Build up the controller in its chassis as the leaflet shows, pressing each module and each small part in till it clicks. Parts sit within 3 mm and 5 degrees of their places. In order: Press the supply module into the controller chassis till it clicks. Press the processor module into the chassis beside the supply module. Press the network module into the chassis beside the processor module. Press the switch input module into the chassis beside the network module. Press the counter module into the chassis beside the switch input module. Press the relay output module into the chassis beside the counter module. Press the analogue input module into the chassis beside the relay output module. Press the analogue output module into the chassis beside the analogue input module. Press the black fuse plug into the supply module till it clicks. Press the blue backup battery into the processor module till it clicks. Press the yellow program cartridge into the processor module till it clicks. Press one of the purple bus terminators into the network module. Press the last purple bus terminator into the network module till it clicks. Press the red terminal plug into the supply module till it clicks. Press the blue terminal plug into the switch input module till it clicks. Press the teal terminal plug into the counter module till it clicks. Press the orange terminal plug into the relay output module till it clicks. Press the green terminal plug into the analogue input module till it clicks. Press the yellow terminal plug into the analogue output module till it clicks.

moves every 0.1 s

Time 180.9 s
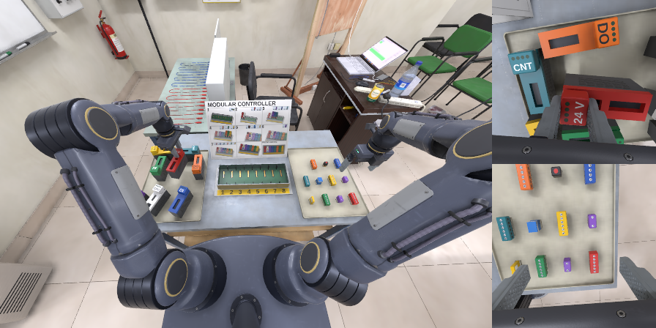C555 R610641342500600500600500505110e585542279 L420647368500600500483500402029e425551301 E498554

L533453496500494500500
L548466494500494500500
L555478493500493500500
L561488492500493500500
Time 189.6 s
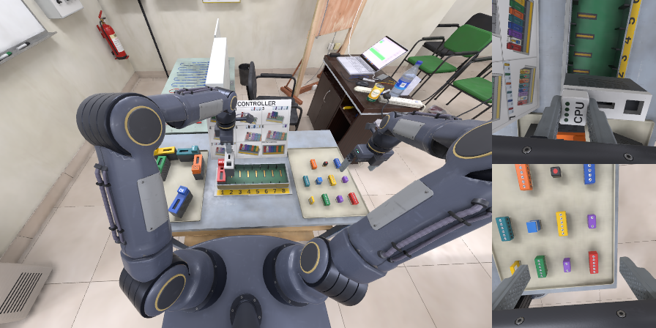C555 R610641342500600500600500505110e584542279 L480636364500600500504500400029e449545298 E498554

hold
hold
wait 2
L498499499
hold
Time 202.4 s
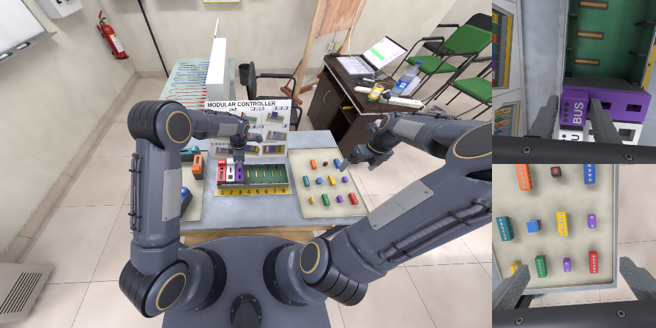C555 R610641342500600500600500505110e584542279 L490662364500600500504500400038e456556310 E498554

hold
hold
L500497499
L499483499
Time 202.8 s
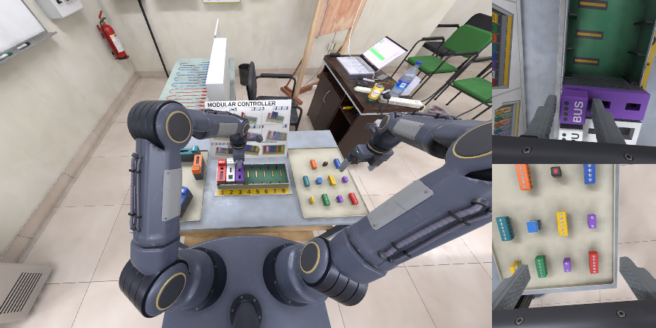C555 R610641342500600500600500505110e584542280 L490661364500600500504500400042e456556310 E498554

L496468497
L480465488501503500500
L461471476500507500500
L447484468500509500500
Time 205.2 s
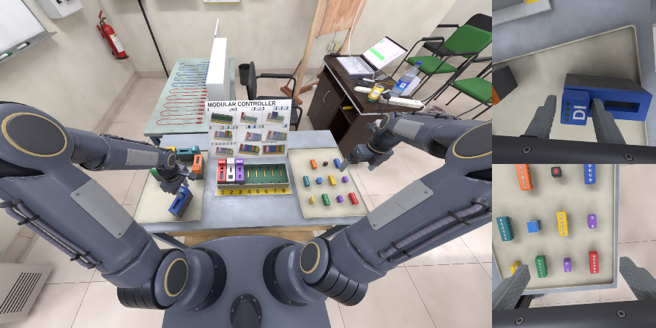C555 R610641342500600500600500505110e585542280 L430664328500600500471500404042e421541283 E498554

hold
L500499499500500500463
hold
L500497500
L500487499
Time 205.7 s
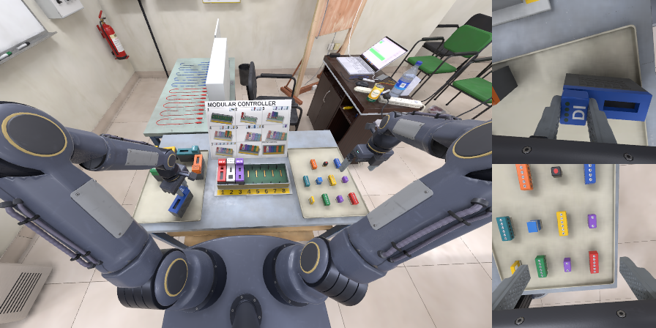C555 R610641342500600500600500505110e585542280 L430664327500600500471500404029e421541283 E498554

L500475499
L504461501500498500500
L511452505500495500500
L524451513500494500500
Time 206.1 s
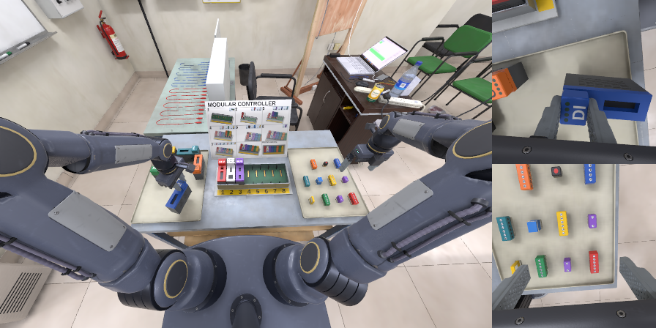C555 R610641342500600500600500505110e585542280 L431652328500600500473500404029e421537272 E498554

L536458518500494500500
L546467524500494500500
L550477525500494500500
L554485527500493500500
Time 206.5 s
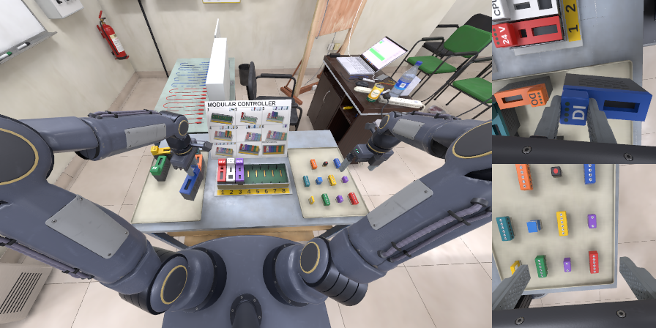C555 R610641342500600500600500505110e585542280 L449636338500600500482500402029e426536275 E498554

L556490528501493500500
L556495528501494500500
L555498527500494500500
L555499528500494500500
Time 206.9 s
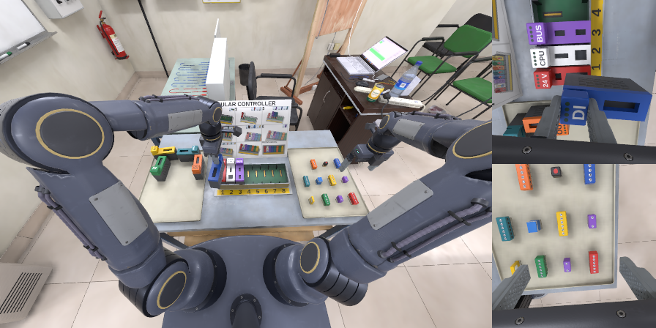C555 R610641342500600500600500505110e584542280 L472633350499600500492500400029e439539288 E498554

L554499527500494499500
L552499526501494499500
L547500524501494500500
L536503518501496500500e526518521
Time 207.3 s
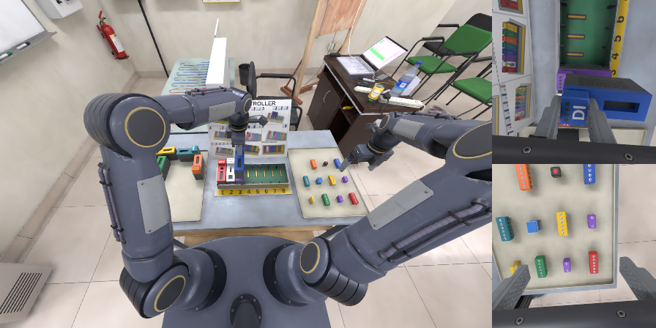C555 R610641342500600500600500505110e584542280 L491633360500600500500500400029e453546299 E498554

L525506513500497499500
L511504506500498499500
L503501501
hold
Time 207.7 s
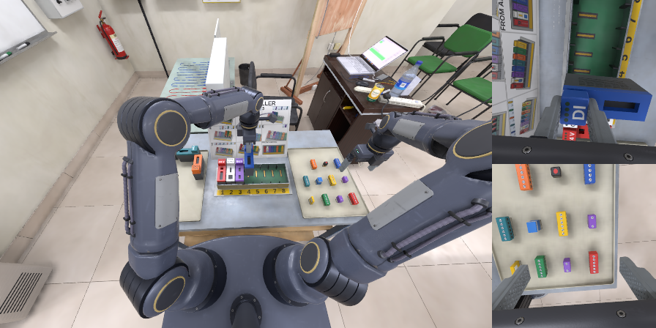C555 R610641342500600500600500505110e584542279 L500636365500600500504500400029e458550304 E498554

hold
L498508499
L498519498
L498531498
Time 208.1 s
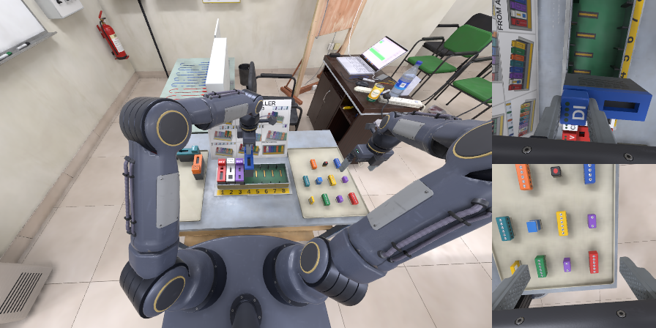C555 R610641342500600500600500505110e584542280 L500639365500600501504501400029e458551305 E498554

L499536498
L499532499
L499524499
L498522499
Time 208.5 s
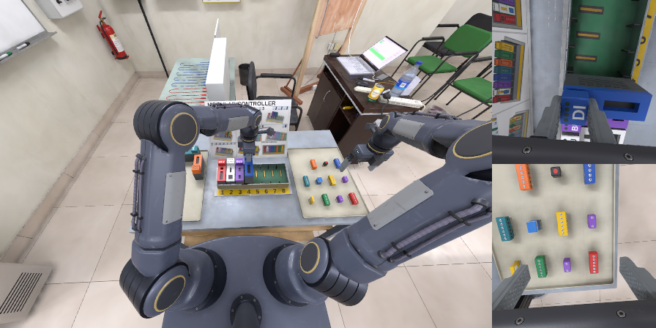C555 R610641342500600500600500505110e584542279 L500652365500600501504501400029e461555308 E498554

L498524499
L499524499501500500500
L499523499502500500500
L499518499503500500500
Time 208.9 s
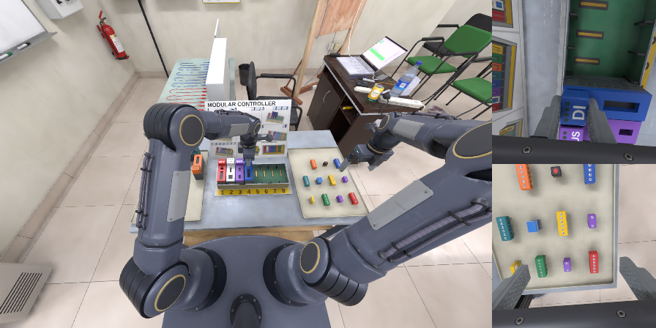C555 R610641342500600500600500505110e584542280 L500661365500600501504501400029e462559312 E498554

hold
L499504499501500500500
L499498499500500500500
L499497499
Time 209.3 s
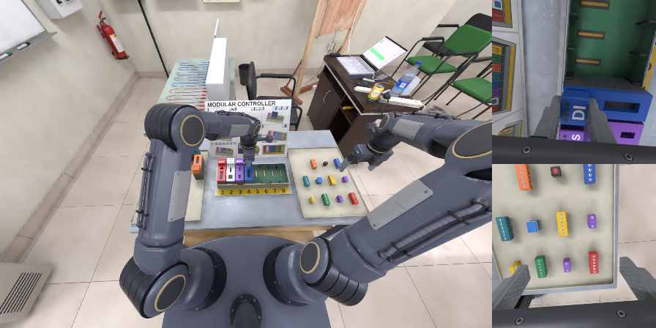C555 R610641342500600500600500505110e584542280 L500661365500600501504501400029e462559311 E498554

hold
hold
hold
L499498498500500500513
hold
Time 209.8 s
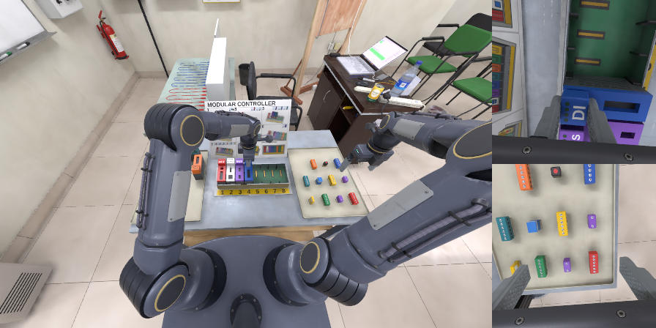C555 R610641342500600500600500505110e584542279 L500661365500600501504501400029e462558311 E498554

hold
L499498499
L499497499
L499485499
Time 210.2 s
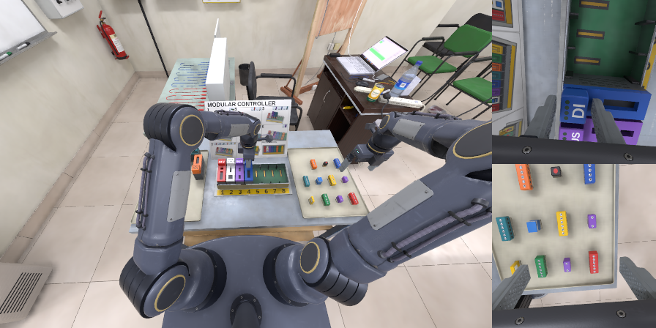C555 R610641342500600500600500505110e584542279 L500660365500600501504501400042e462558311 E498554

L496472500500502500500
L483466504500513500500e478490495
L467471509499525500500e467493499
L452482515499532500500
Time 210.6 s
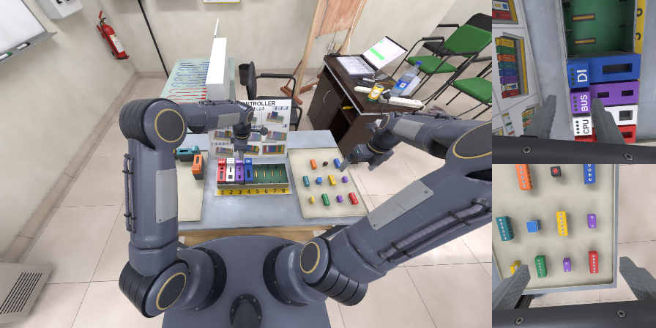C555 R610641342500600500600500505110e584542280 L491648367500600501480501402042e454554309 E498554

L446493516500534500500
L442499517500534500500
L440499517500535500500
L442499517500535500500
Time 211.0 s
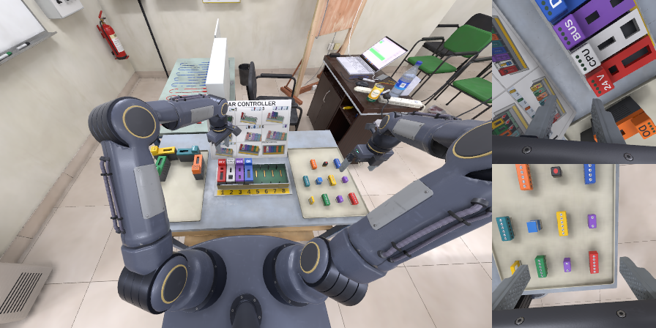C555 R610641342500600500600500505110e584542280 L471648374501600500442501419042e439555309 E498554

L441500517500536501500
L441500518500535501500
L442500517500534500500
L445504516500533500500
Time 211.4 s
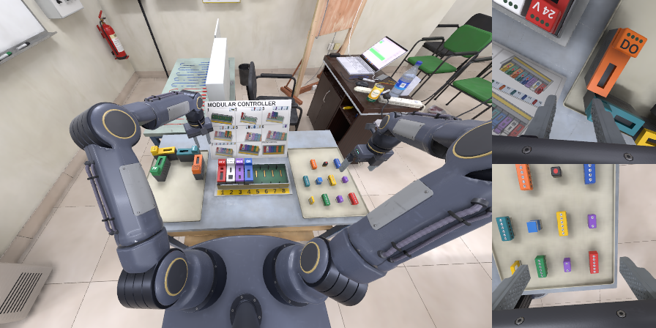C555 R610641342500600500600500505110e585542280 L444648382500600500408500462042e426560311 E498554

L451509514500531500500
L466516510500525500500
L481519505501519501500e487517507
L493513501501511501500e493510504
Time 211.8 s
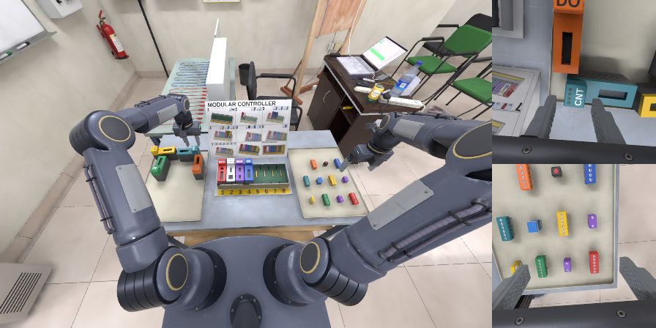C555 R610641342500600500600500505110e585542279 L432654385500600500400500494042e418567313 E498554

L497505500
L500499499500500500500
hold
L500499499
L500501499
L500510499
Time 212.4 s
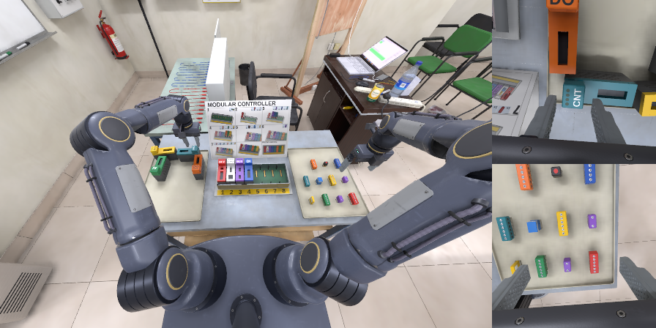C555 R610641342500600500600500505110e585542279 L432655385500600500400500495042e418568313 E498554

L501519499
L501522499
L500519499500499499460
L499510498500499500460
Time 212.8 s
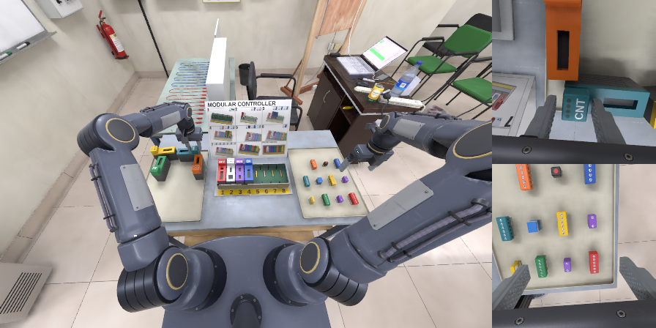C555 R610641342500600500600500505110e585542279 L432663385500600500400500495042e418571316 E498554

L499503499500500500460
hold
L500499499500500500462
hold
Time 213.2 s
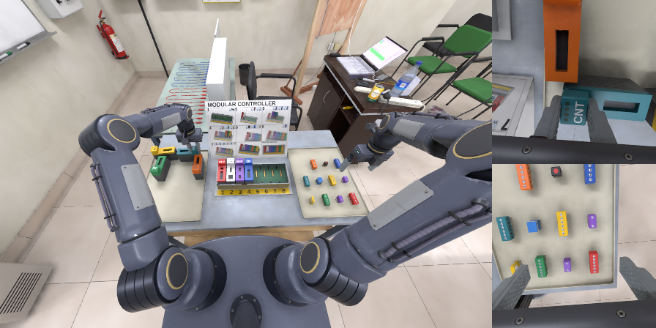C555 R610641342500600500600500505110e585542279 L432664385500600500400500495029e418572316 E498554

L500497499
L500486499
L500472499
L500455499
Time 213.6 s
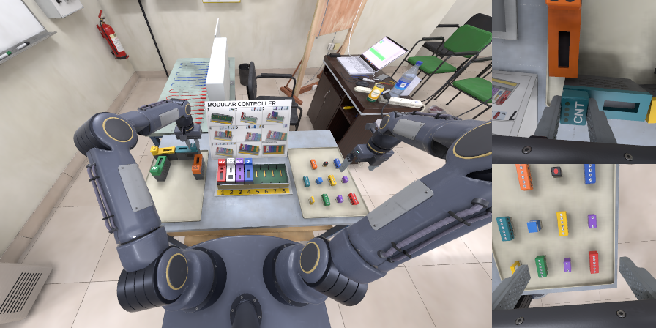C555 R610641342500600500600500505110e585542279 L432657385500600500400500495029e418569314 E498554

L502445498500497500500
L516443496500485500500
L532451491500474500500
L549468486500468500500
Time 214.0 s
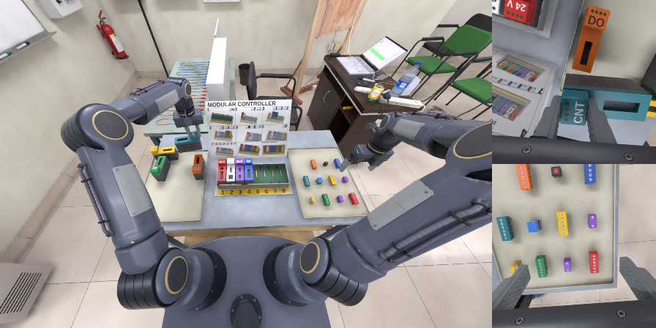C555 R610641342500600500600500505110e585542279 L441636383500600500405500470029e423560309 E498554

L557483483500467500500
L562494482500466500500e528489497
L564497482500466500500e530491499
L565499481500466500500e533493500
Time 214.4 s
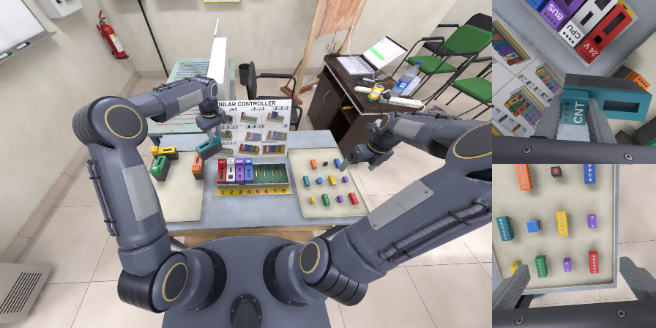C555 R610641342500600500600500505110e584542279 L467633377500600500429500429029e434554307 E498554

L564498482500466500500e536494500
L565499481500466500500e539497499
L564499481500466500500e541499499
L561499482500467500500e540501498
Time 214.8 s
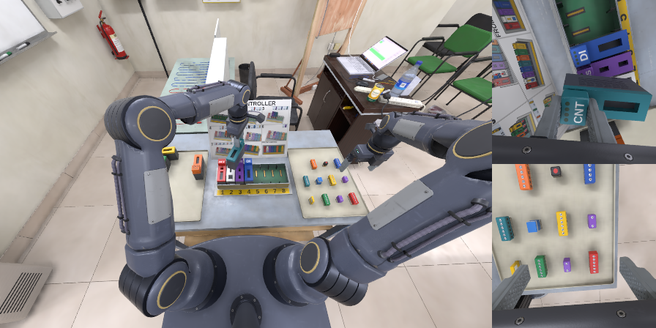C555 R610641342500600500600500505110e584542280 L494633370500600500471500404029e450552307 E498554

L556499483500469500500e538503498
L543502487501475500500
L530505490501482500500
L516504494500490500500
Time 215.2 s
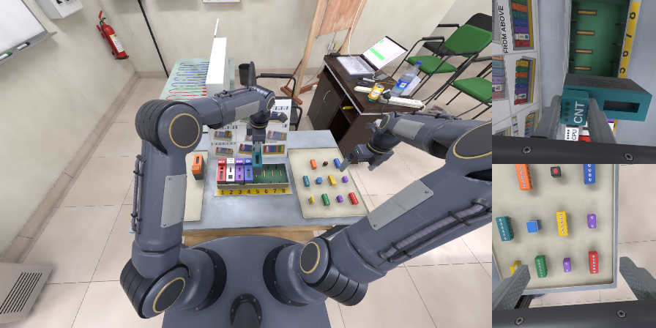C555 R610641342500600500600500505110e584542280 L510635365500600501502501400029e463553306 E498554

L505501498
hold
hold
L498509499500499499500
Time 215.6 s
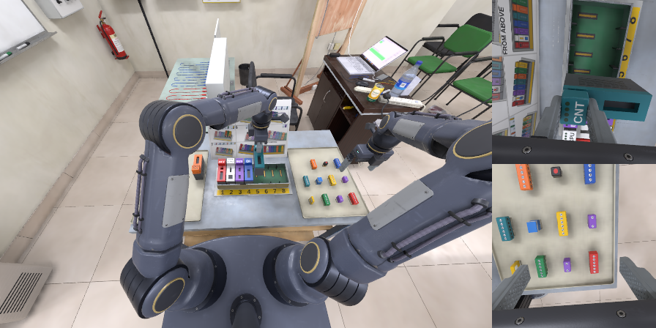C555 R610641342500600500600500505110e584542279 L511636365500600501504501400029e464554306 E498554

L497520499
L497531499
L498535499499500500500
L499532498
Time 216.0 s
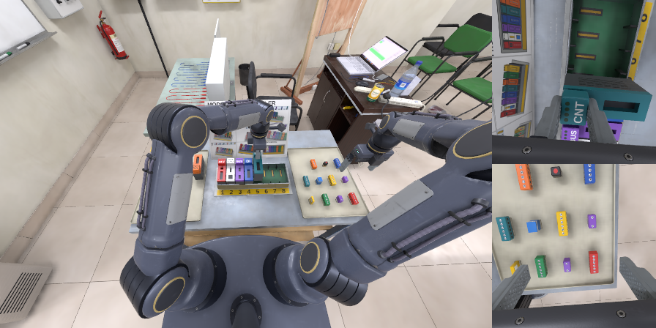C555 R610641342500600500600500505110e584542280 L510649365500600500505500400029e465557309 E498554

L499526498
L499522499
L499524499501500500500
L499524499502500500500
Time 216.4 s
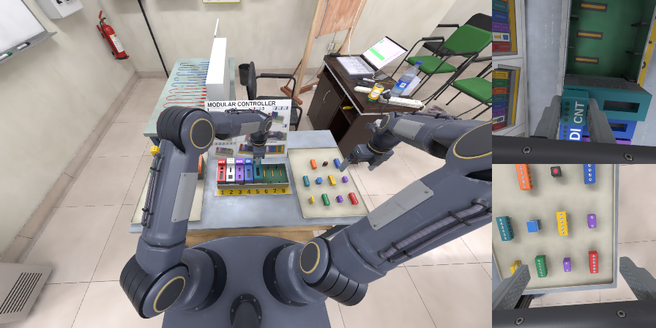C555 R610641342500600500600500505110e584542280 L511658365501600500505500400029e467561312 E498554

L499522500
L499519500503500500500
hold
L498504500501500500500
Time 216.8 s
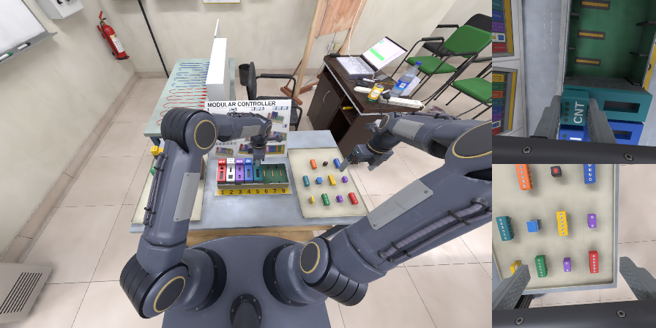C555 R610641343500600500600500505110e584542280 L511662366500600501504501400029e468562313 E498554

L498499499500500500500
L498498499499500500500e496501502
hold
hold
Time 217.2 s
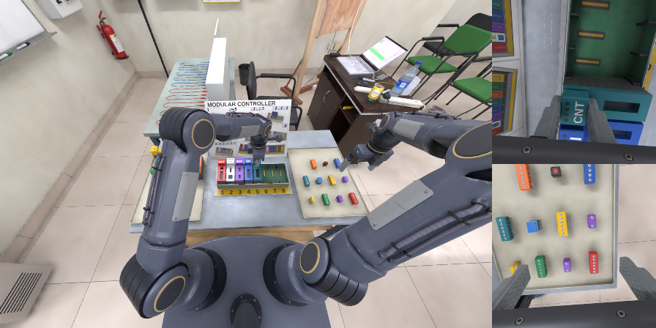C555 R610641342500600500600500505110e584542280 L511661365500600501504501400029e467562313 E498554

hold
L499498499500500500513
hold
hold
hold
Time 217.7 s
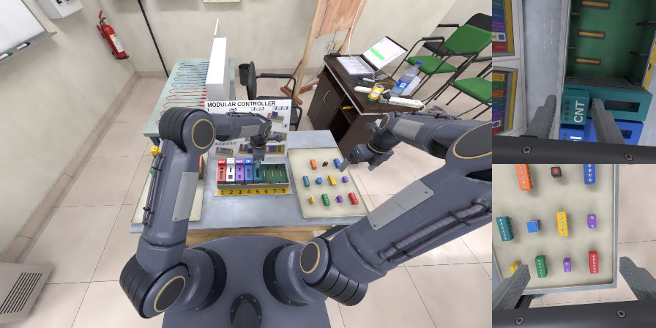C555 R610641342500600500600500505110e584542280 L511661365500600501505501400042e467562313 E498554

L499497499
L499485499
L497472499
L483466497
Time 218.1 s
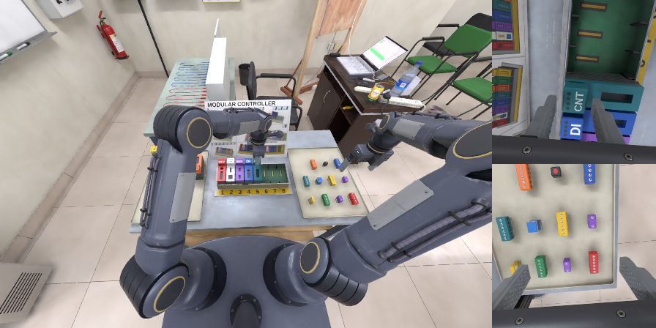C555 R610641342500600500600500505110e584542279 L510654365500600501504501400042e466560311 E498554

L466469495499499500500
L450482493
L442492492500499500500
L438499491500499500500
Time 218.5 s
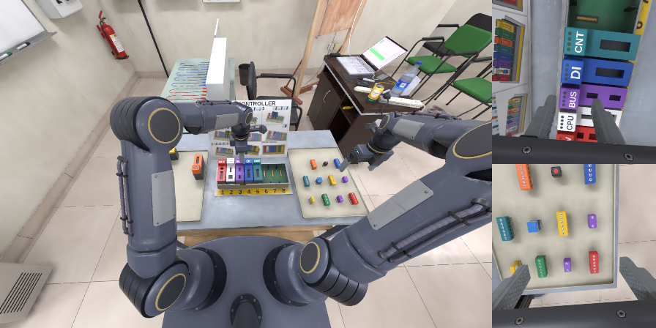C555 R610641342500600500600500505110e584542280 L493648363501600501505501400042e454551305 E498554

L437499491500498500500e461488488
L437499491
L439499492
L438500492499499501500
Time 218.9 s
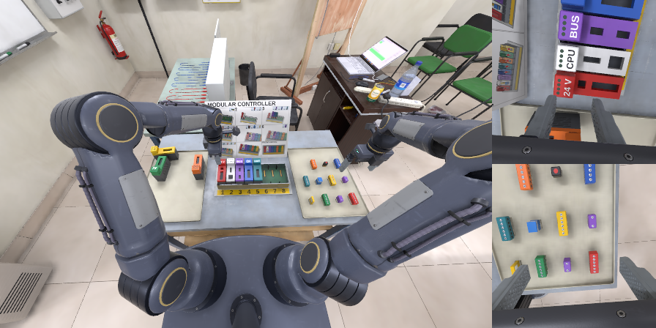C555 R610641342500600500600500505110e584542280 L465647359501600501507501400042e439546299 E498554

L438501492
L441504492500498500500
L449508492
L463515494
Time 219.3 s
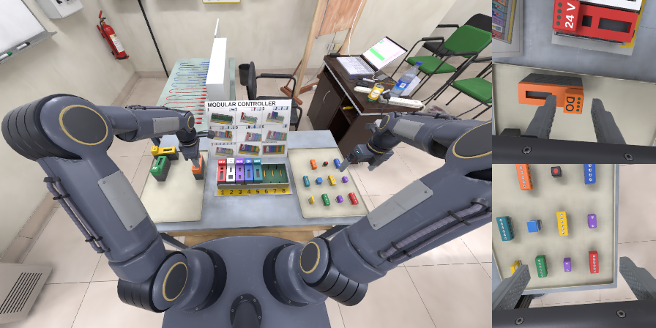C555 R610641342500600500600500505110e585542280 L442650356501600501510500400042e428545294 E498554

L479520496
L492514498
hold
L499499499
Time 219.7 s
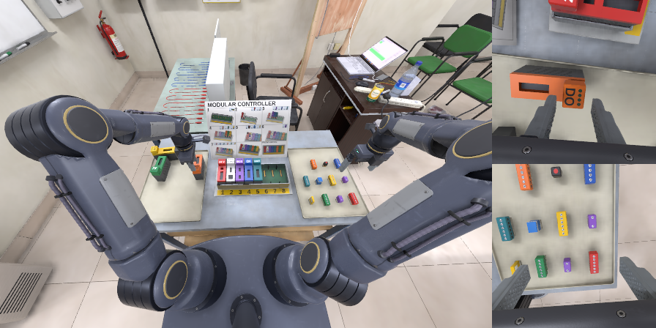C555 R610641342500600500600500505110e585542280 L439655355501600500509500400042e426547296 E498554

hold
L500501499
L500510500500500501500
L500519500
L500522499
